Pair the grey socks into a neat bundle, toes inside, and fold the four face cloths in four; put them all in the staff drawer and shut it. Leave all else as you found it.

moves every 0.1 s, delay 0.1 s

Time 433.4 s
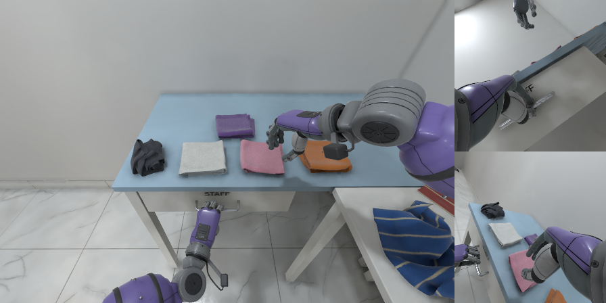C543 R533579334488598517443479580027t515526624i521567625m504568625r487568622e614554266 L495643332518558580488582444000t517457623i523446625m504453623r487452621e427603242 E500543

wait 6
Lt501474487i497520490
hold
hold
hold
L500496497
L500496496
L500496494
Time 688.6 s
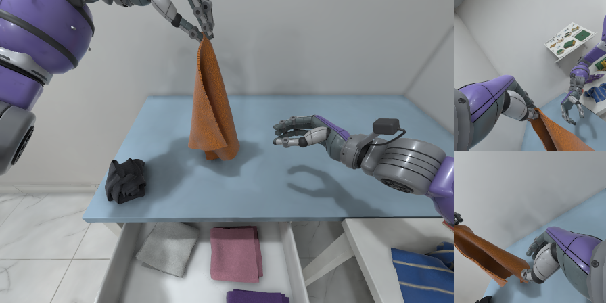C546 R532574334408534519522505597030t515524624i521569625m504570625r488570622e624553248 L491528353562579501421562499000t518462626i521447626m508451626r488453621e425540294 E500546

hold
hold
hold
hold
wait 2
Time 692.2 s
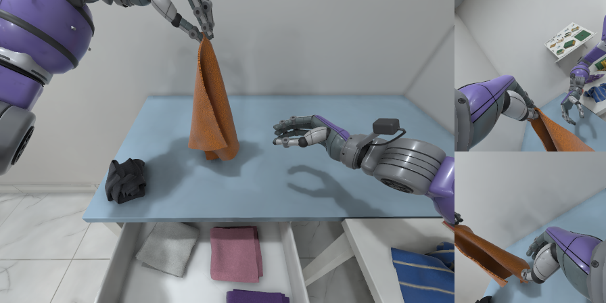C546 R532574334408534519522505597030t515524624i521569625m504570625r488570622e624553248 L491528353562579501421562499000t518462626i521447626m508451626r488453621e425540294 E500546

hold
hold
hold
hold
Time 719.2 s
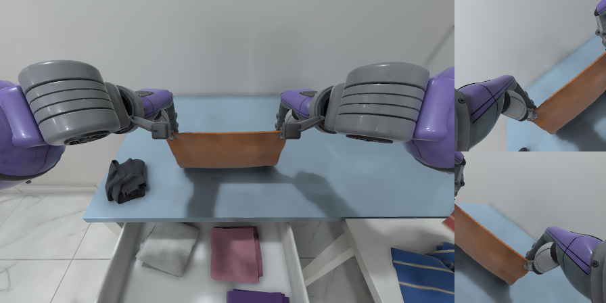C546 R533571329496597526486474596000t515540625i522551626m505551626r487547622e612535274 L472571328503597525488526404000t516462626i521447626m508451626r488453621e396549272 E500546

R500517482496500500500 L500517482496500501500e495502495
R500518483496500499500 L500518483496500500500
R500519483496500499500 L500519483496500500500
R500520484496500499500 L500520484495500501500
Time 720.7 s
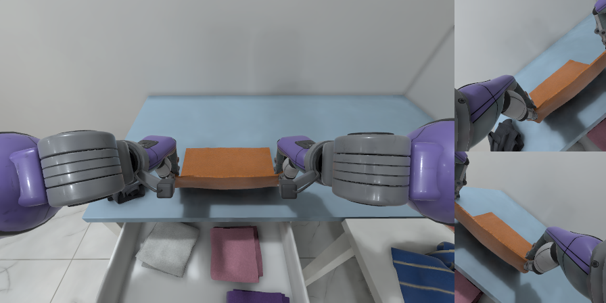C546 R533587315498599514485486598000t515540625i522551626m505551626r487547622e613541272 L472587315502599514488514402000t516462626i521447626m508451626r488453621e395554267 E500546

R500499509498500500500 L500498508498501500500
R500499514497500500500 L500498514497500500500
R501499518496500500500e495492506 L501498518496500501500
R501499522495500499500 L501498521496500501500
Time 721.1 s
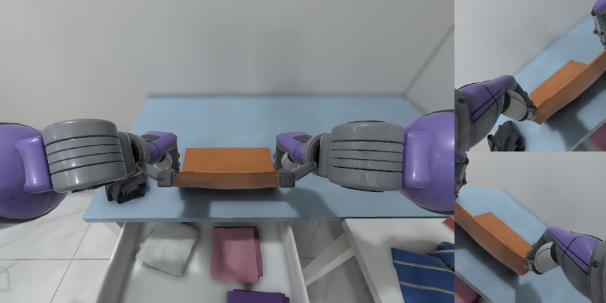C546 R533587320498599511485489598000t515540625i522551626m505551626r487547622e612539274 L472586319501599510488510401000t516462626i521447626m508451626r488453621e396553270 E500546

R501499525495500499500 L501499524496500501500
R500500526495500500500 L500500526495500500500e509495512
R500501525495500500500 L500501525494500500500e509494512
R501504525494500499500 L501503525494500501500
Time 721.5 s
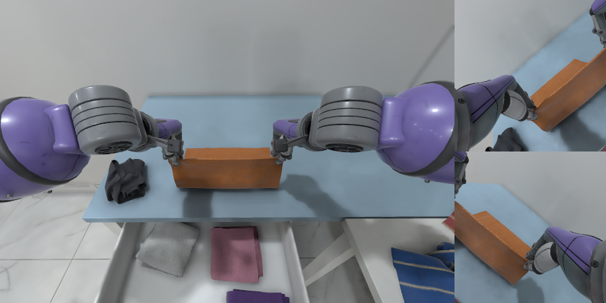C546 R533587330499600503485497599000t515540625i522551626m505551626r487547622e608537278 L472586329501600503488503401000t516462626i521447626m508451626r488453621e400551275 E500546

R501506526494500499500 L500506525495500501500
R500508525495500499500 L500508524495500501500
R500510524495500499500 L500510524495500501500
R500511523495500499500 L501511523495500501500
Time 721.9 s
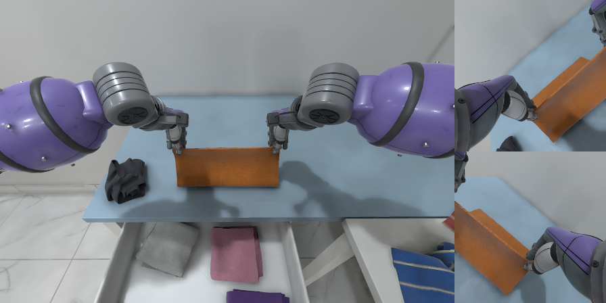C546 R533590341501600494485506599000t515540625i522551626m505551626r487547622e602538283 L472589339499600494487494401000t516462626i521447626m508451626r488453621e406552280 E500546

R501512522495500499500 L501513521495500500500
R501514520496500499500 L500514520496499500500
R500517519496500500500e487503509 L500517519496499501500
R500518519496500500500 L500518519496500501500
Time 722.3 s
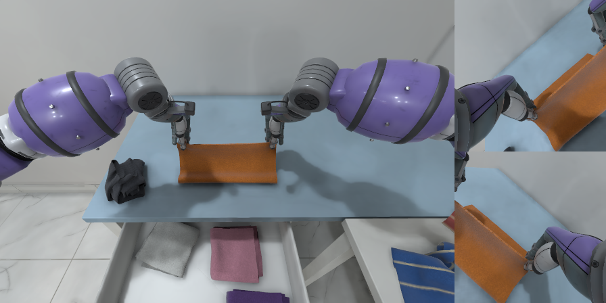C546 R533595350502599486485514598000t515540625i522551626m505551626r487547622e596540288 L472595348499599486488486402000t516462626i521447626m508451626r488453621e412553284 E500546

R501517519497500499500 L500518518497500500500
R501519517497500499500 L500519517497500500500
R500519516498500500500 L500518516498500501500
R500517514499500500500 L500517514498500501500
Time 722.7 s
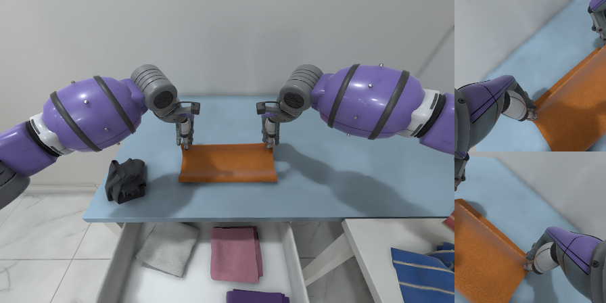C546 R533604357503598481485520597000t515540625i522551626m505551625r487547622e590543292 L472603356498598481488480403000t516462626i521447626m508451626r488453621e418556288 E500546

R500515512499500500500 L500515512
R500511508 L500511508
R501508505 L500508505
R500504503 L500504503
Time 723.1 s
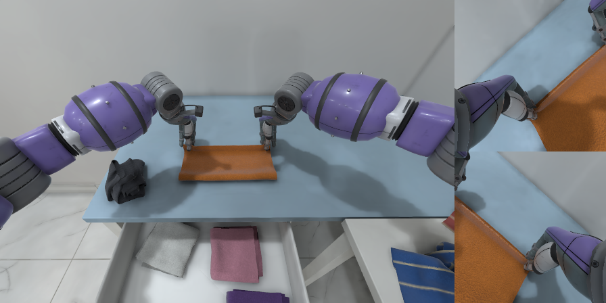C546 R533610362503598479484521596000t515540625i522551626m505551625r487547622e586546293 L472609360497598479488479403000t516462626i521447626m508451626r488453621e422557289 E500546

hold
L500500500
hold
Ri497479490 Li498522490
Rt502524489i498487494m499496497r500505500 Lt502472488i499514494m496504497r499495501
Rt501504497i499503499m499507499r500510500 Lt500493496i500499498m497494499r499486501
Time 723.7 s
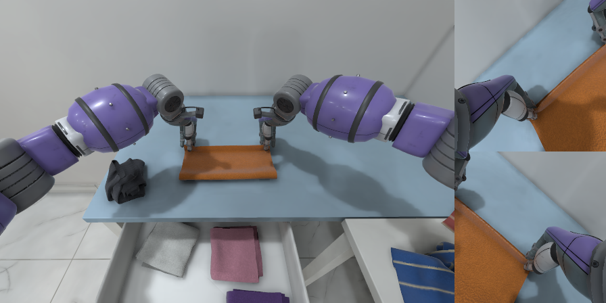C546 R533610362503598479484521597000t515540625i522551626m505551625r487547622e586546293 L472610361497598479488479403000t516462626i521447626m508450626r488453621e422557289 E500546

Rt500489499i499513499m499515500r499521502 Lt499509498i500488499m498487499r500484500
Rt500486500i499515500m500513500r500515501 Lt499512498i499485500m499488499
Rt500485501i499514499m500510501r500508499 Lt500514499i499487499m499487500r501492500
Rt500493500i500505500m500503500r501502498 Lt500506500i500495500m499494500
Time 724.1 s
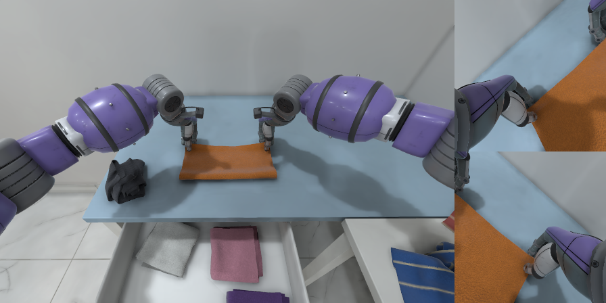C546 R533610362503598479485521597020t515530624i521565626m504565625r487566623e586546293 L472610361497598479488479403019t515470624i521435626m505437625r487437622e422557289 E500546

Rt500499500 Li500501499r500497500
Ri500498500r500501500 Li500502500
Lt500499500m500501500
Ri500499500
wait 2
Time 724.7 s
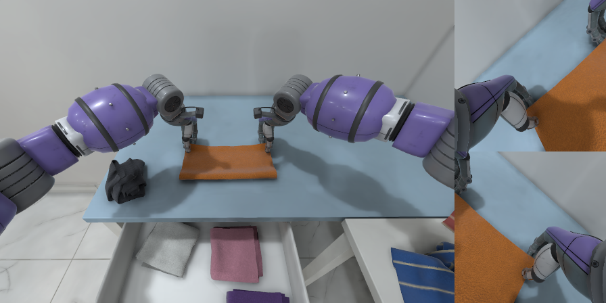C546 R533610362503598479485521597024t515527624i521566625m504567625r487567621e586546293 L472610361497598479488479403024t515473624i521434625m504434625r487433622e422557289 E500546

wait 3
R500493502 L500493502
R500486504 L500486504e500490504
R500483505 L500483505
R500485505 L500485505
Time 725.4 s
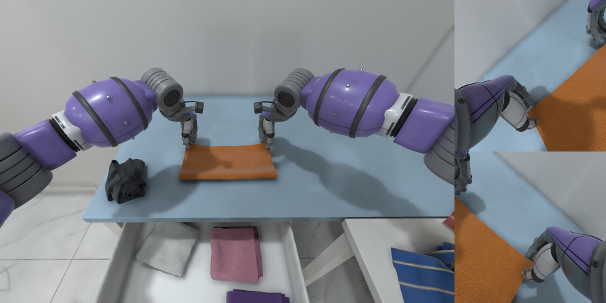C546 R533605364503598479484521597024t515527624i521566625m504567625r487567621e585544294 L472605362497598479488479403024t515473624i521434625m504434625r487433622e422554290 E500546

R499491503 L501490503
hold
R500500500
hold
Rt500497500i500503500m500503500r500503500 Lt500504500i500496500m500496500r500496500
R499498499500497500500t500492500i500508500m500508500r500508500 L500499500t500509500i500490500m500490500r500491500
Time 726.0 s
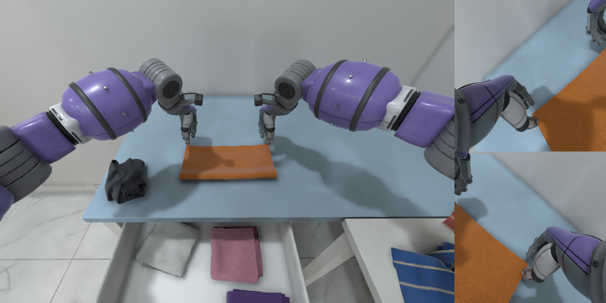C546 R533603364503598479485521597024t515527624i521566625m504567625r487567621e585543294 L472602363497598479488479403024t515473624i521434625m504434625r487433622e423553291 E500546

R497496498501494500500 L500497500500502500500t500514500i500486500m500485500r500486500
R495494496501492501500e504495499 L499495500501503499500t500514500i500486500m500486500r500488500
R494493494501489501500 L498493500501504499500r500491500
R493493493502486501500 L497491499501505500500
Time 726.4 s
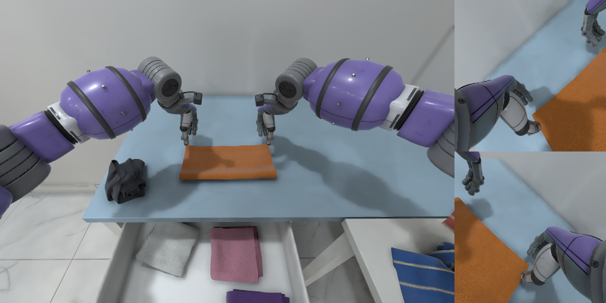C546 R531601363504598481475520595040t515520624i521574625m504574625r487575622e586542293 L472601363497598480485480403055t515488624i521418625m504418625r487418622e421552290 E500546

R490492493502484501500 L497490499501505500500
R490493493502484501500 L496490499501505500500
R489493493502484502500 L495490499501505500500
R489494493502483502500 L493490498501506499500
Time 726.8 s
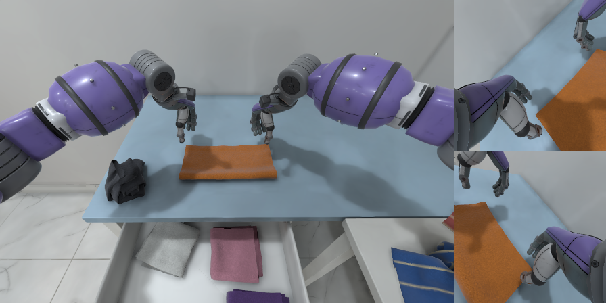C546 R527598360507599485453516587040t515519624i521574625m504574625r487575622e588542293 L470596362496598482478482404060t515491624i521416625m504416625r487415622e419551290 E500546

R489495493502484502500 L493490498501506499500
R488496493502484502500 L492490498501505500500
R488497493502483501500 L491490498501505500500
R488498493502483501500e498499501 L491490498501506499500
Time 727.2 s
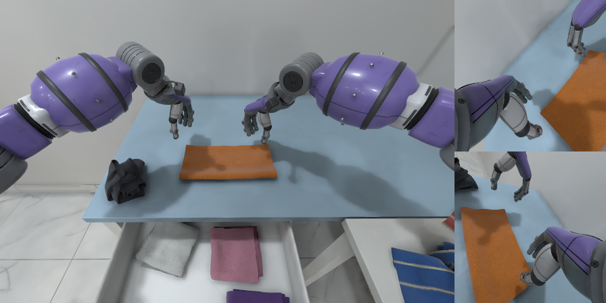C546 R523596357507599491433512573040t515519624i521574625m504574625r487575622e588543292 L467592362495599484470483406060t515491624i521416625m504416625r487415622e415549288 E500546

R487498493502483502500 L491489498501506499500
R488498494502484502500 L490489498501505500500
R487500493502484502500 L489489498501506500500
R486500493501484502500 L486489497502510499500
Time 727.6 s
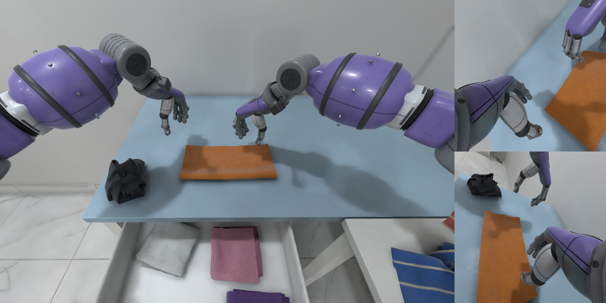C546 R517595355507600496416508554040t515519624i521574625m504574625r487575622e587544293 L463587361494599486462485409060t515491624i521416625m504416625r487415622e412548286 E500546

R485501493500485502500 L484489495503513498500
R482502493500485502500 L480488493502515498500
R481504493501485502500 L476487492502516498500
R481505493501485502500 L472487491502517498500
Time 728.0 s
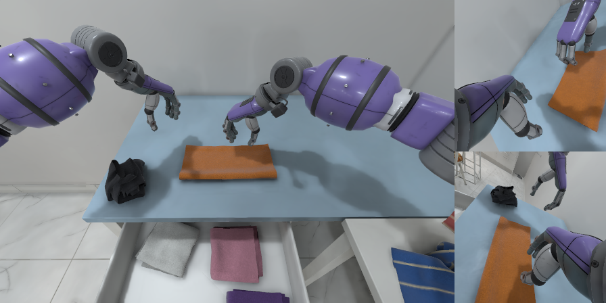C546 R510596351504600498406505533040t515519624i521574625m504574625r487575622e582546295 L456582359495599491444490418060t515491624i521416625m504416625r487415622e405547281 E500546

R482505494500485502500 L469488490502517497500
R484506495500484502500 L467490489502516497500e483494485
R487507496501485502500 L467492490502516498500
R492508497501488502500 L467493491502517498500
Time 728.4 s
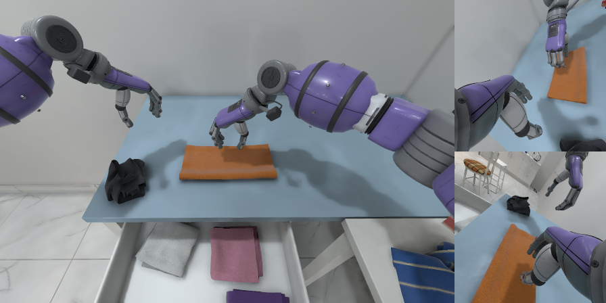C546 R503598349502600500401502511040t515519624i521574625m504574625r487575622e576549296 L442578354497600496425495434060t515491624i521416625m504416625r487415622e398545275 E500546

R496509498500492501500 L467496491501517498500
R497511499500495500500 L465497491501516499500
R497513500 L464498492501516499500
R498514500500499500500e497503500 L466499493500515499500
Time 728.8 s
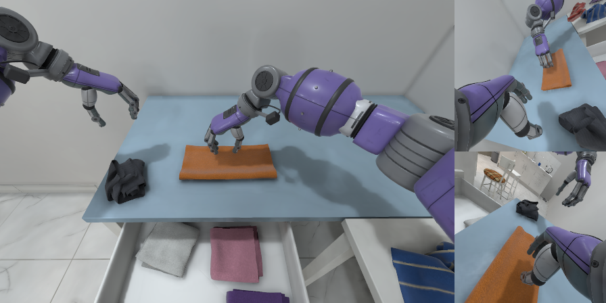C546 R500602348500600500400500499040t515519624i521574625m504574625r487575622e573552297 L427576350499600499411499455060t515491624i521416625m504416625r487415622e396544272 E500546

R499513500500498500500 L470499494500513499500
R500510500 L476499495500510500500
R500507500 L484500496500507500500
R500504500 L492500498
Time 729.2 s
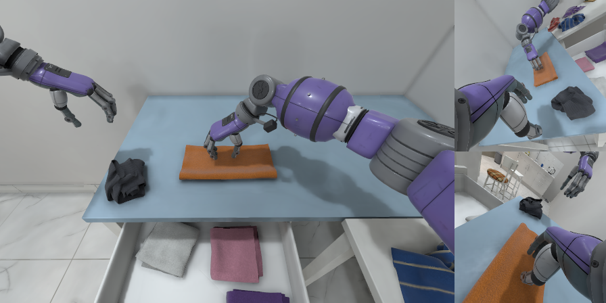C546 R500607348500600500400500498040t515519624i521574625m504574625r487575622e572553297 L416575347500600500404500471060t515491624i521416625m504416625r487415622e397542273 E500546

hold
hold
hold
R500501500
R500503500
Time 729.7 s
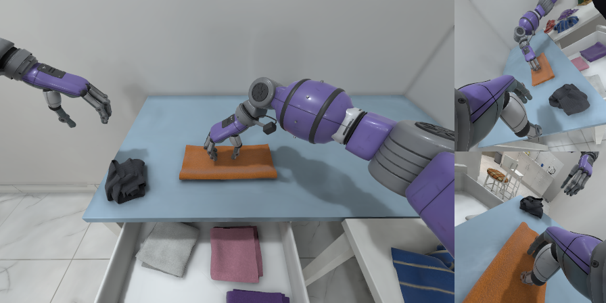C546 R500608348500600500400500498040t515519624i521574625m504574625r487575622e571554297 L414575347500600500404500472060t515491624i521416625m504416625r487415622e397542274 E500546

R500505499
R500506499
R500505500
R500505500
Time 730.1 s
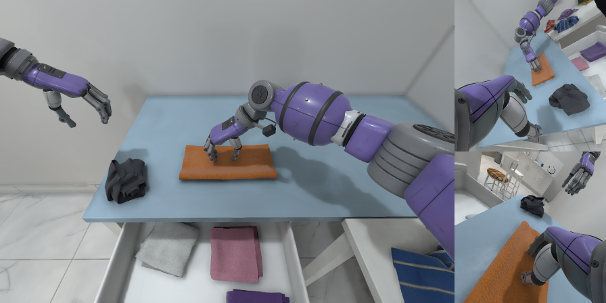C546 R500610348500600500400500498040t515519624i521574625m504574625r487575622e571555296 L414575347500600500404500472060t515491624i521416625m504416625r487415622e397542274 E500546

R500505500
R500506500
R500506500
R500500500
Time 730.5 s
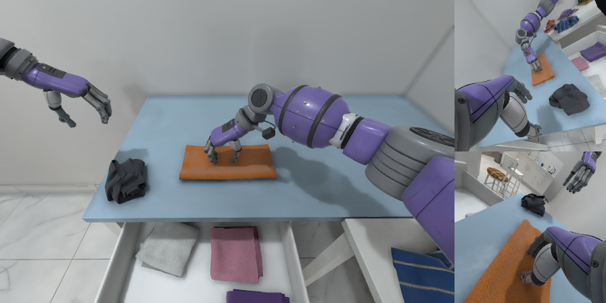C546 R500612348500600500400500498040t515519624i521574625m504574625r487575621e571556296 L414575347500600500404500472060t515491624i521416625m504416625r487415622e397542274 E500546

hold
hold
hold
Rm501500501
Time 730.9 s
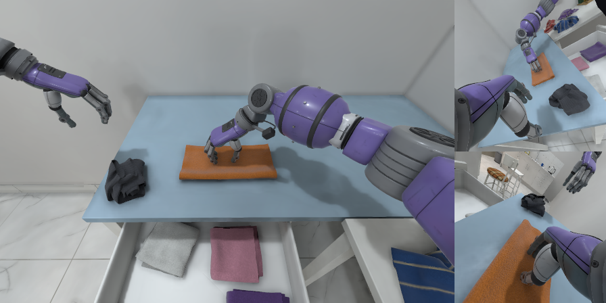C546 R500611348500600500400500498040t515519624i521574625m504574625r487575621e571556296 L414575347500600500404500472060t515491624i521416625m504416625r487415622e397542274 E500546

hold
Rt500502500i500498500m500499500r500498500
Rt500505500i500496500m500495500r500495500
R500502500i500496500
R500503500t500504500i500495500m500495500r500495500
R500503500t500504500i500496500m500495500r500495500
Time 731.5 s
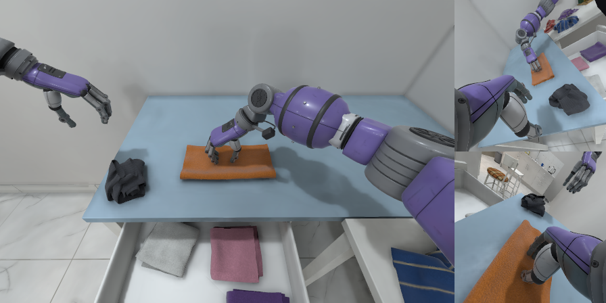C546 R500612348500600500400500498032t515523624i521570625m504570625r487570621e571556296 L414575347500600500404500472060t515491624i521416625m504416625r487415622e397542274 E500546

Rt500504500i500496500m500495500r500495500
R500504499t500504500i500495500m500495500r500495500
Rt500504500m500495500r500495500
Rt500505500i500495500m500495500r500495500
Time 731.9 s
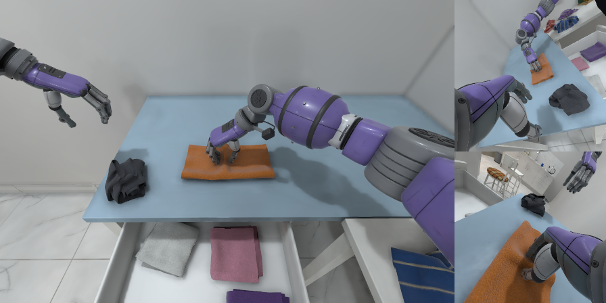C546 R499612348500600501400500498023t515526624i521565625m504564625r487563622e571556296 L414575347500600500404500472060t515491624i521416625m504416625r487415622e397542274 E500546

R501504500t500505500i500495500m500495500r500495500
Rt500505500i500495500m500495500r500495500
Rt500505500i500495500m500495500r500495500
Rt500506500i500495500m500495500r500495500
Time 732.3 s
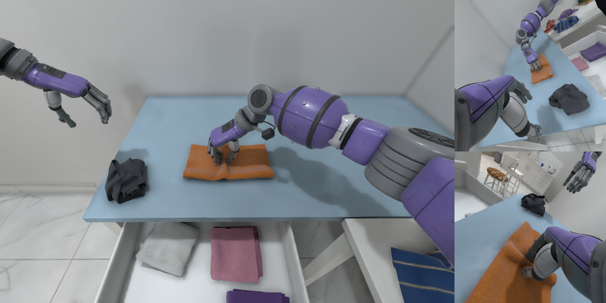C546 R500612348500600501400500498014t515530625i521560626m504558625r487557622e571556296 L414575347500600500404500472060t515491624i521416625m504416625r487415622e397542274 E500546

Rt500507500i500495500m500495500r500495500
R501504500t500508499i500494500m500495500r500495500
R501504500t500503499i500493500m500494500r500495500
Ri500492499m500494500r500494500
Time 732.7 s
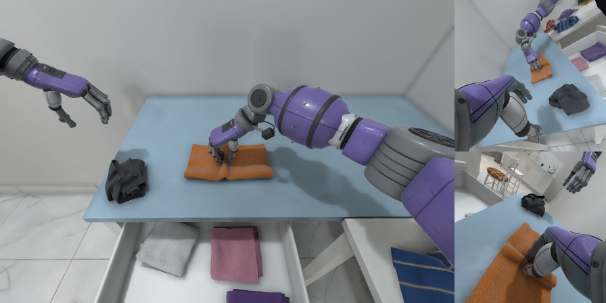C546 R500612348500600501400500498009t515531626i521556627m504554626r487551622e571556296 L414575347500600500404500472060t515491624i521416625m504416625r487415622e397542274 E500546

R501504500i500491498m500498499
Rt501517495i499491496m500496497
Rt503530490i499485494m500493496
Rt504540483i498480490m501490494
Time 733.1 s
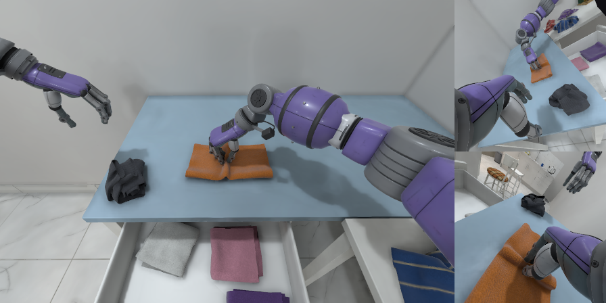C546 R499612348500600501400500498005t515532625i521552626m504552625r487547622e571556296 L414575347500600500404500472060t515491624i521416625m504416625r487415622e397542274 E500546

hold
hold
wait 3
Rm499489495
hold
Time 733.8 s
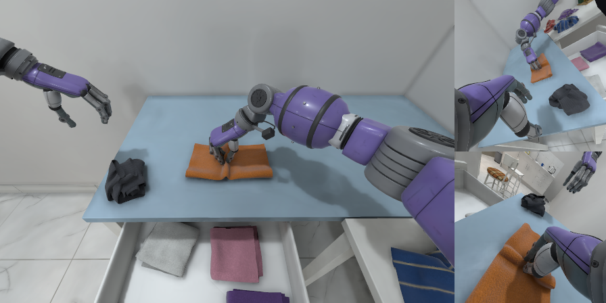C546 R500612348500600501400500498003t515534625i522553626m505552625r487547622e571556296 L414575347500600500404500472060t515491624i521416625m504416625r487415622e397542274 E500546

Ri497479490
Ri497478490
hold
Rt504537483
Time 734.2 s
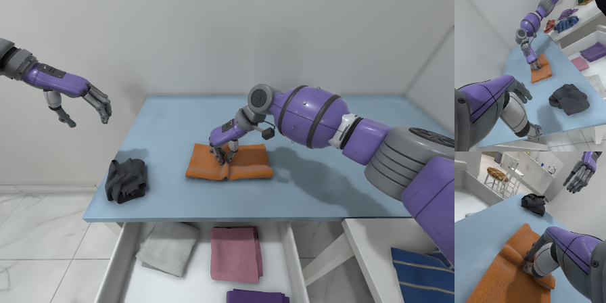C546 R500612348500600501400500498003t515534625i522552626m502551625r487547622e571556296 L414575347500600500404500472060t515491624i521416625m504416625r487415622e397542274 E500546

Rm503489495
hold
Rt504537483
hold
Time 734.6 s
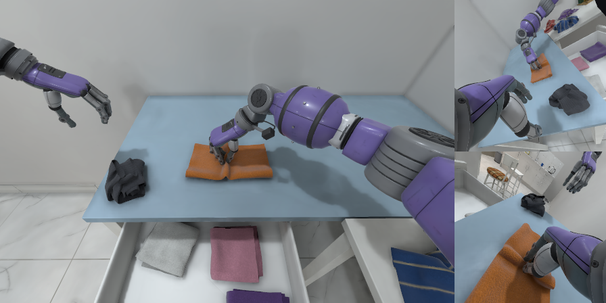C546 R500612348500600501400500498003t516534625i523552626m504551626r487547622e571556296 L414575347500600500404500472060t515491624i521416625m504416625r487415622e397542274 E500546

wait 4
R501502499
R501498499
R500493499499499500500
R500488500
R500483500
